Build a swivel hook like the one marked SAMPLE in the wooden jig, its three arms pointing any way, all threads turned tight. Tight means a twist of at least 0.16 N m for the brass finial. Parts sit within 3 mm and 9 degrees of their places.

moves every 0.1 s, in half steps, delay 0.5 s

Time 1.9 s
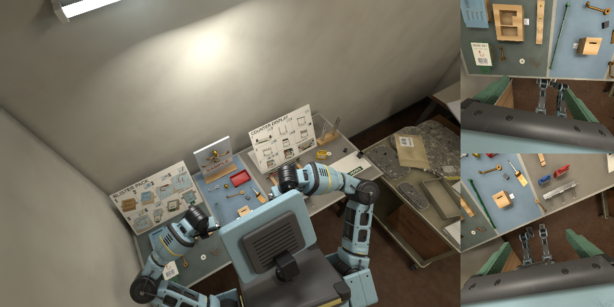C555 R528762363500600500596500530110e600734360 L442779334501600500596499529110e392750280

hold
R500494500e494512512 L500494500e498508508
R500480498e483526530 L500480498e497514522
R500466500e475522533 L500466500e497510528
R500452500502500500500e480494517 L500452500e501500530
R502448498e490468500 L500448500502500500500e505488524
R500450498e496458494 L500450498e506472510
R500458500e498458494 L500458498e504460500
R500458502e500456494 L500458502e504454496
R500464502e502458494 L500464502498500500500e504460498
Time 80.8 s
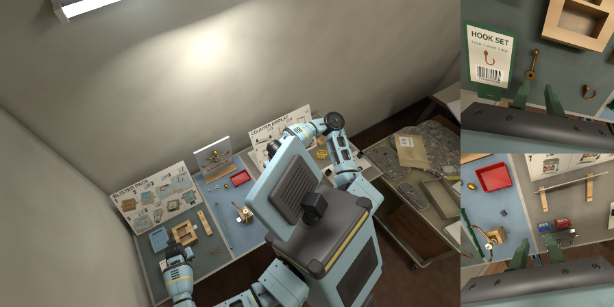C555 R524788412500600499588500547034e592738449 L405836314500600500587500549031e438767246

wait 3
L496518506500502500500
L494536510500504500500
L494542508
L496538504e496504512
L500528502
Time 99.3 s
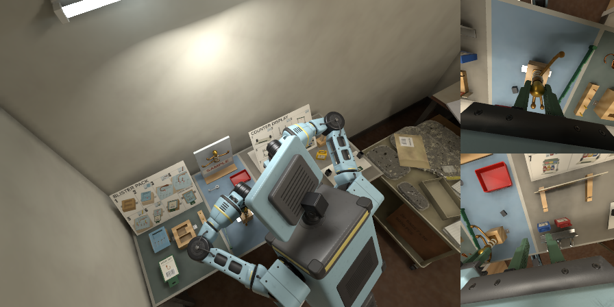C555 R524788412500600499588500547034e592738449 L485814376501600500405501469026e438766314

L498502500498538502500
hold
hold
L500502500500500502510
hold
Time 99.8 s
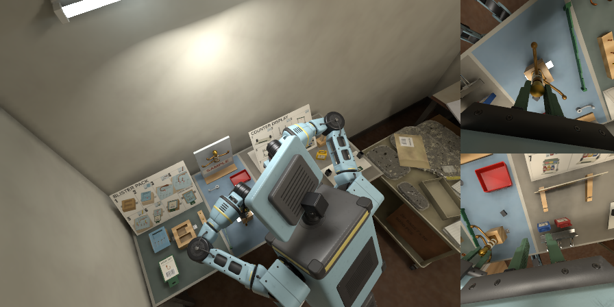C555 R524788412500600499588500547034e592738449 L485814376501600501409501542026e437767314

L500502500
L500500500500498500500
L500500500500496500500
L500500500502462500500
L500500500502418500500e500496500
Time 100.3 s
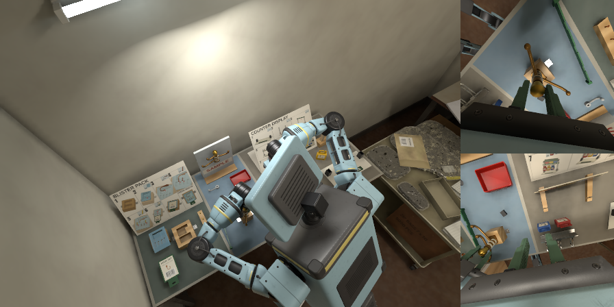C555 R524788412500600499588500547034e592738449 L485815376500600500410500545036e438767314

L500500500500394500500
L500500500500390500500
L500500500502390500500
L500500500502388500500e500498500
L500500500500388498500
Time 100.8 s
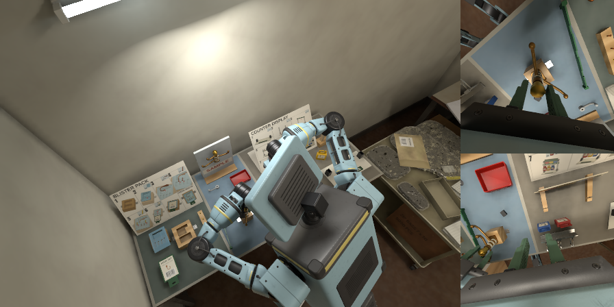C555 R524788412500600499588500547034e592738449 L484815376500600501400500506036e438767314

L500500500500386498500
L500500500500386500500
L500500500500388500500e500498500
L500500500502388500500
L500500500502388500500
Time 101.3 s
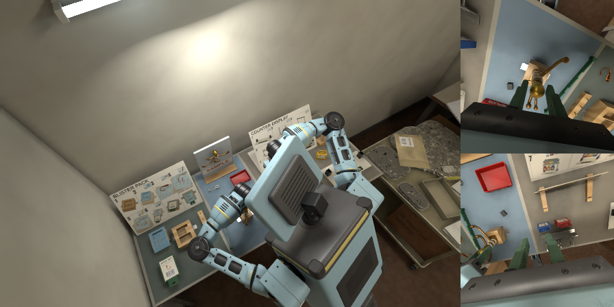C555 R524788412500600499588500547034e592738449 L485815376501600500435500424036e438767315

L500500500500388500500
L500500502500388500500e500500502
L500500502500388500500
L500500500500388500500
L502500500502388498500e500500498
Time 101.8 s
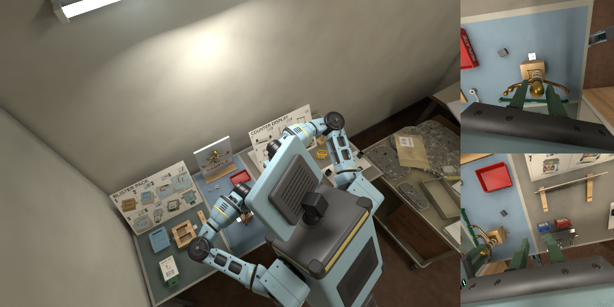C555 R524788412500600499588500547034e592738449 L485815376501600500543500410036e438768314

L500500500502388500500
L500500500500388500500
L500500500500388498500
L500500500502388500500e500500500
L500500500502388500500
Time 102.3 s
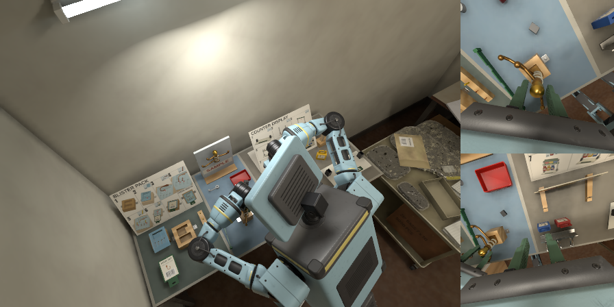C555 R524788412500600499588500547034e592738449 L485815376502600500598499481036e438769314

L500500500500388500500
L500500500500390500500
L500500500502388500500e500500500
L500500500502390500485
L500500500500424498500
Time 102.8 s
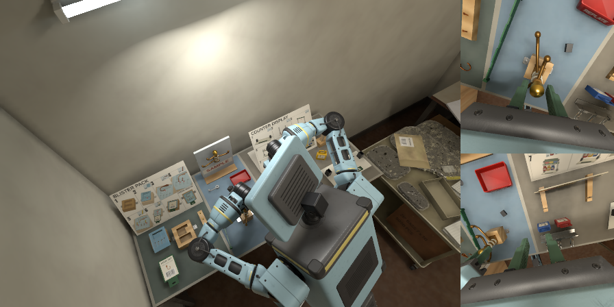C555 R524788412500600499588500547034e592738449 L485815376501600501566498575036e438769314

L500500500500468498500
hold
L500500500500504500500
L500500500500538500500
L500500500500582500500
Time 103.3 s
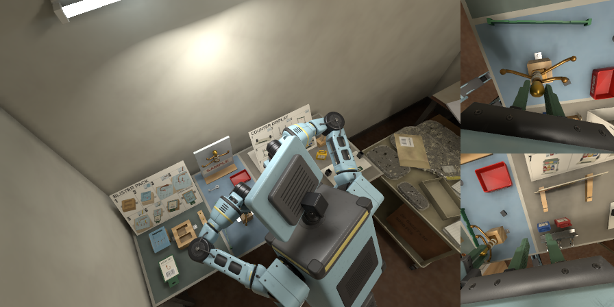C555 R524788412500600499588500547034e592738449 L485815376501600501479499598027e438770315

L500500500500606500500e500492500
L500500500500610500500
L500500500498614500500
L500500500498612502500
L502500500500614502500e502492504
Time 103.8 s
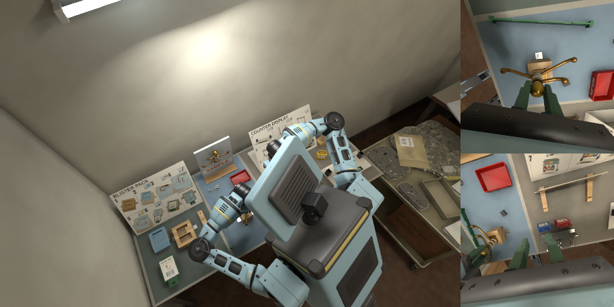C555 R524788412500600499588500547034e592738449 L485815376501600501515499599026e438771314

L500500500500612500500
L500500500498610500500
L500500500498612500500
L500500500500612502500e500494500
L500500500500612500500
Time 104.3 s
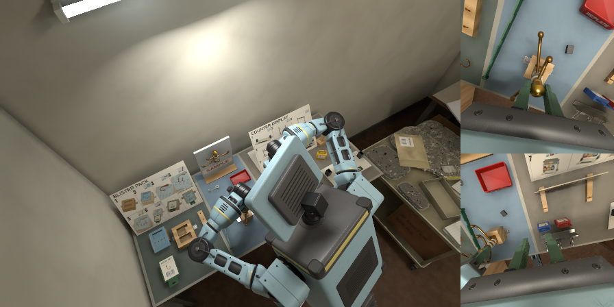C555 R524788412500600499588500547034e592738449 L485815376501600501589499546026e438769314

L500500500500612500500
L500500500500612502500
L500500500500612502500e500492502
L500500500500612502500
L500500500500612500500
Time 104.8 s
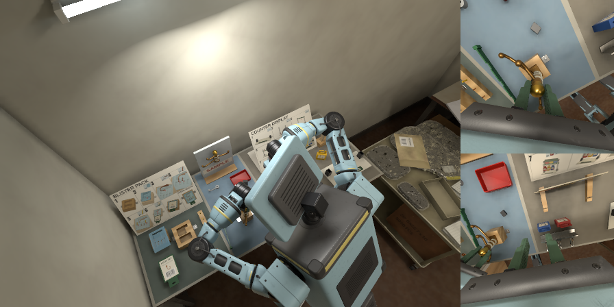C555 R524788412500600499588500547034e592738449 L485815376502600500579498439026e438769314

L500500500500614500500
L500500500500612500500
L500500500500612500500e500492500
L500500500500612502500
L500500500500612502500
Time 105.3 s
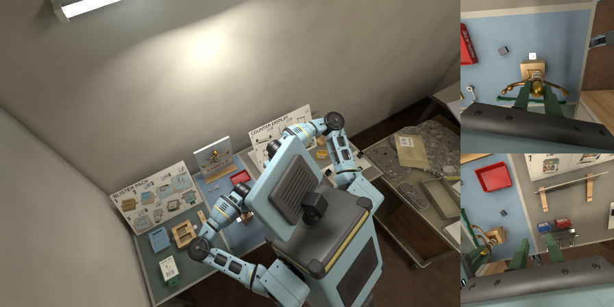C555 R524788412500600499588500547034e592738449 L485815376501600500498500400026e438768315

L500500500500612500500
L500500500500612500500
L500500500500612500500e500494500
L500500500500610502500
L500500500500574502500
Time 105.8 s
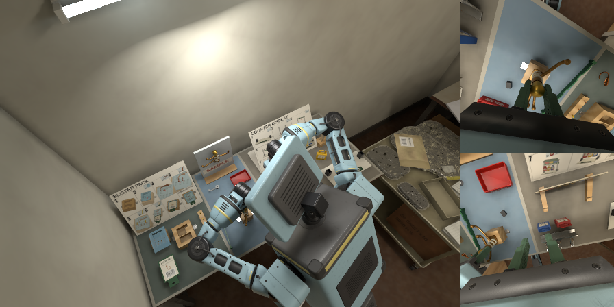C555 R524788412500600499588500547034e592738449 L485815376500600500408500461026e438767314

L500500500500530500500
hold
hold
L500500500500500502510
hold
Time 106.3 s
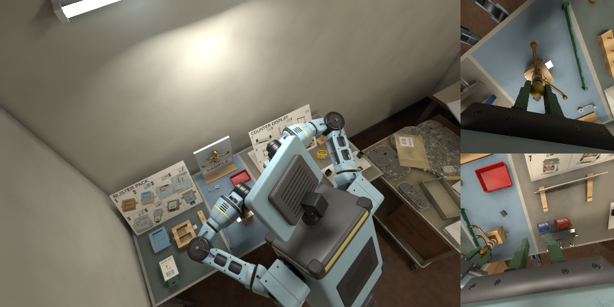C555 R524788412500600499588500547034e592738449 L485815376500600501409500541026e437767314

L500500500500500500500
hold
L500500500500498500500
L500500500500464500500
L500500500500418500500
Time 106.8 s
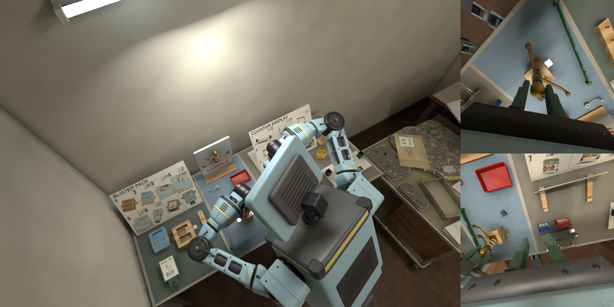C555 R524788412500600499588500547034e592738449 L485815376500600501410500543036e438767314

L500500500500392500500e500498500
L500500500502388500500
L500500500502388500500
L500502500500388500500
L500500500500390500500e500498502
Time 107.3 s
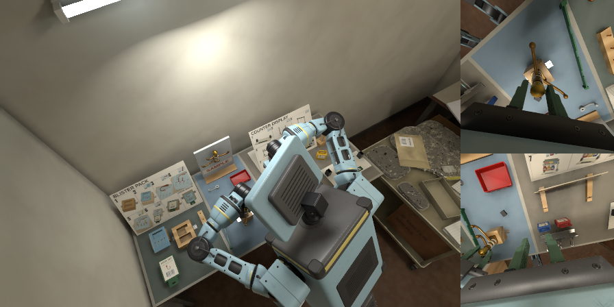C555 R524788412500600499588500547034e592738449 L484815376500600500401500516036e438767314

L500500500502388500500
L500500500502388500500
L500500500500388498500
L500500500500388498500e500498500
L500500500500386500500
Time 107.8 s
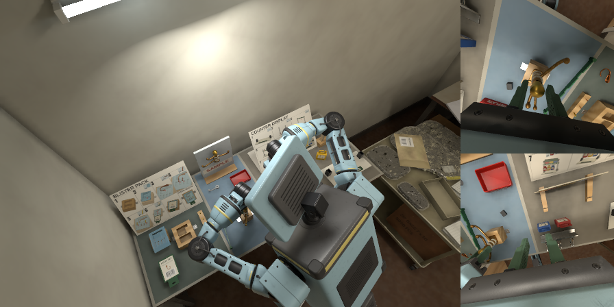C555 R524788412500600499588500547034e592738449 L484815376500600500444500417036e438768315

L502500500500388500500
L502500500502388500500
L500500500502388500500e500500498
L500500500500386500500
L500500502500386500500
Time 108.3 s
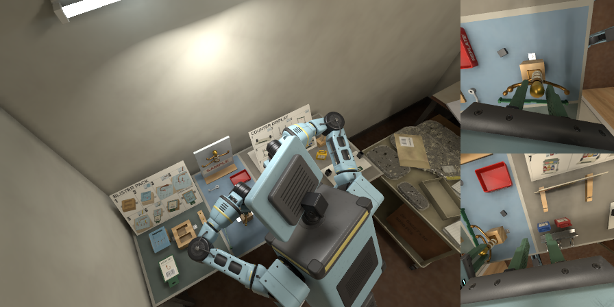C555 R524788412500600499588500547034e592738449 L484815376501600500534499406036e438768314

L500500500500388500500
L498500500502388500500e498498498
L500500500502388500500
L500500500502386498500
L500500500502386498500
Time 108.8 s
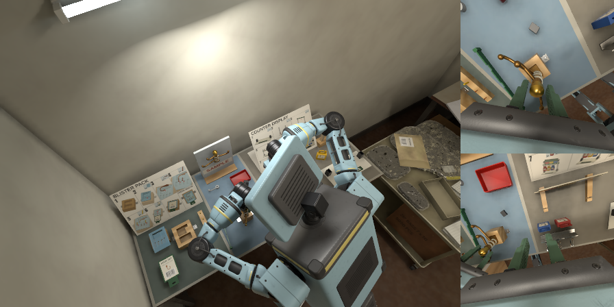C555 R524788412500600499588500547034e592738449 L485815376501600500600499492036e438769315

L500500500500388500500e500500500
L500500500500388500500
L500500500500388500500
L500500500500390500485
L500500500502426500500e500498500
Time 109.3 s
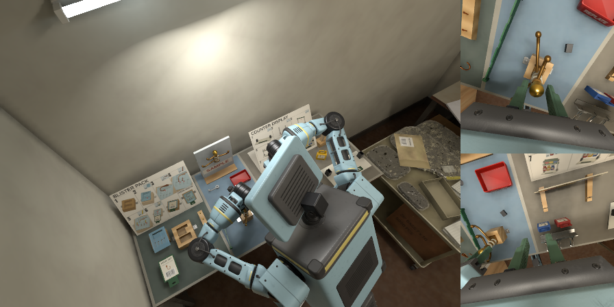C555 R524788412500600499588500547034e592738449 L485815376501600501565498576036e438770314

L500500500502470500500
hold
L500500500500502500500
L500500500500538500500
L500502500500582500500
